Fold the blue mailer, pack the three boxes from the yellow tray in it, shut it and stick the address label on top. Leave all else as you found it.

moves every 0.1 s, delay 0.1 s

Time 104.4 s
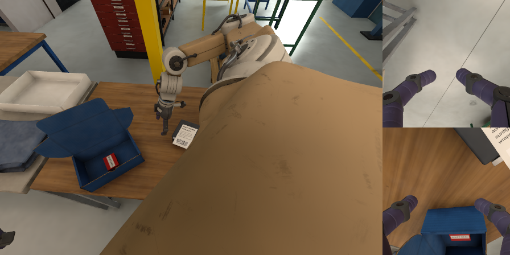C555 R468637354469595498533509406071t500456646i500544646e540545367 L387613239476597491535500406024t500520646i500480646e404528196 E432555

R541499534497504504500
R541499534497504504500
R542499535498505504500
R542499535498505504500
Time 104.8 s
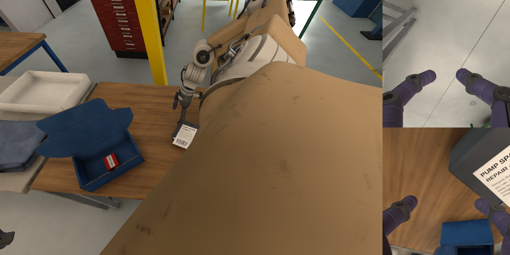C555 R485637369464593496527506404071t500456646i500544646e551531364 L387613239476597491535500406024t500520646i500480646e404528196 E432555

R541499534497504505500
R542501534497505504500
R542503532498507504500
R542506530499509504500
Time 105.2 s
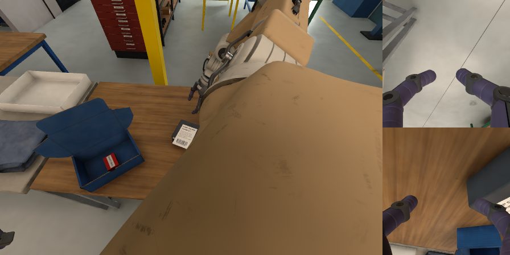C555 R503638385458591495519503402071t500456646i500544646e553527362 L387613239476597491535500406024t500520646i500480646e403528196 E432555

R543508529499510503500
R544510529499511503500
R544511529499512503500
R536509523500510503500
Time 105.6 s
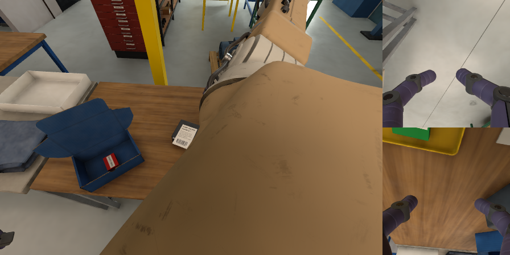C555 R521642398453588499504501400071t500456646i500544646e553534363 L387613239476597491535500406024t500520646i500480646e403528196 E432555

R523505515500507502500
R514502511501504501500
R511501509501503501500
R508501508501503501500
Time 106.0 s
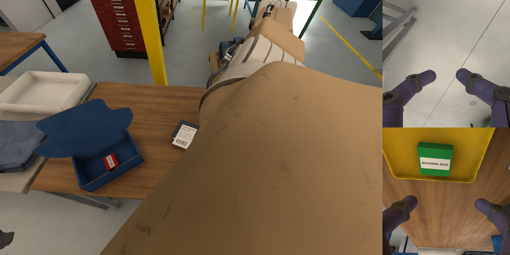C555 R531645406452588503495501400071t500456646i500544646e550546363 L387613239476597491535500406024t500520646i500480646e403528196 E432555

R508501504500503502500e504541488
R508502502e510539484
R512501502500503501500
R510498503
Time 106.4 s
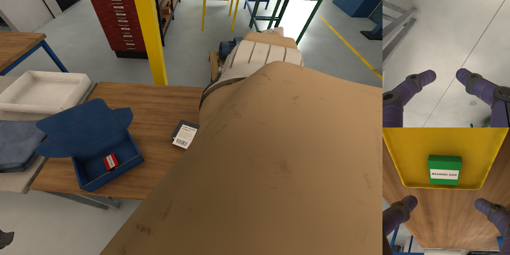C555 R534647408451587504492500400071t500456646i500544646e552558359 L387613239476597491535500406024t500520646i500480646e403528196 E432555

R505497500
R500498498500501500500
hold
hold
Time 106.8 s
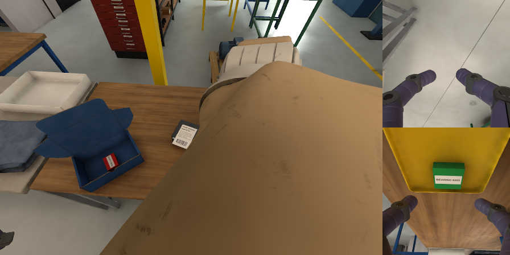C555 R537647409451587505489500401071t500456646i500544646e555561357 L387613239476597491535500406024t500520646i500480646e403528196 E432555

hold
hold
R497513499501499500500
R493528499501498500500
R493529498
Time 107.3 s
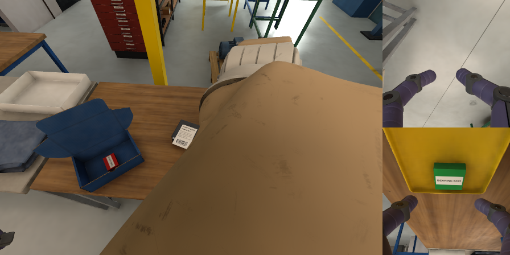C555 R536651410450587505490500400071t500456646i500544646e553568354 L387613239476597491535500406024t500520646i500480646e403528196 E432555

R494522498
R496517499
R497513499
R498506498500500500500
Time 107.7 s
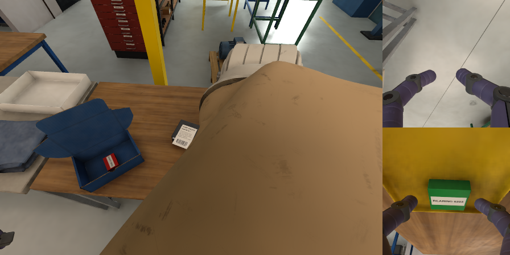C555 R534660410450586505491500400071t500456646i500544646e549574352 L387613239476597491535500406024t500520646i500480646e403528196 E432555

hold
hold
Rt500505500i500495500
hold
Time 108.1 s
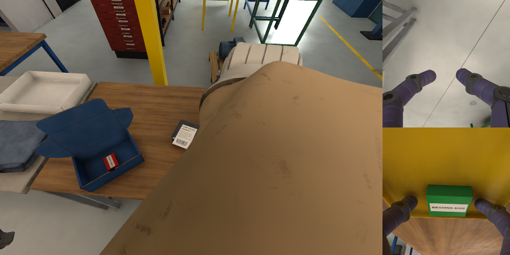C555 R533662410450586504491500400071t500456646i500544646e547575352 L387613239476597491535500406024t500520646i500480646e403528196 E432555

Rt500505500
Rt500505500i500495500
Rt500505500i500495500
Rt500505500i500495500
Rt500505500i500495501
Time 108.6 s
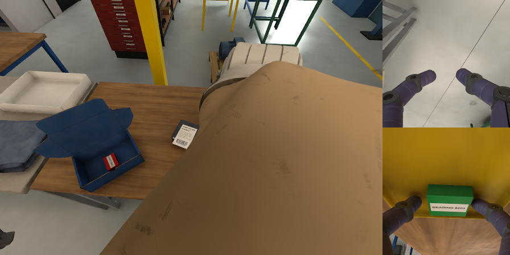C555 R533662410450586505491500400061t500462646i500539646e547575352 L387613239476597491535500406024t500520646i500480646e403528196 E432555

Rt500505500i500495501
Rt500505500i500495500
Rt500505500i500495500
Rt500505500i500495500
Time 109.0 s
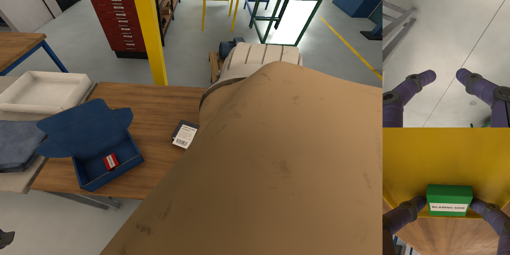C555 R533662410450586504491500400051t500468646i500536647e547575353 L387613239476597491535500406024t500520646i500480646e403528196 E432555

Rt500505500i500495500
Rt500502500i500499500
Rt500503499i500494499
Rt500507498i500489498
Rt500508498i500487498
R500497498t500508498i500487498
R500485498e514476510
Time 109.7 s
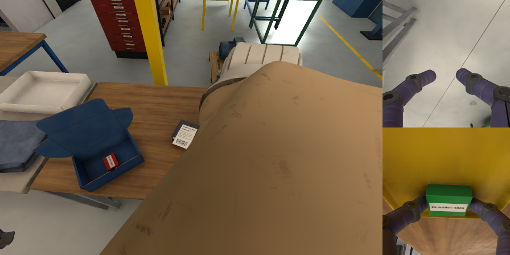C555 R533662410450586504491500400045t500471646i500533646e547575352 L387613239476597491535500406024t500520646i500480646e403528196 E432555

R500472498t500508498e520457517
R501475496e511466513
Re502487505
hold
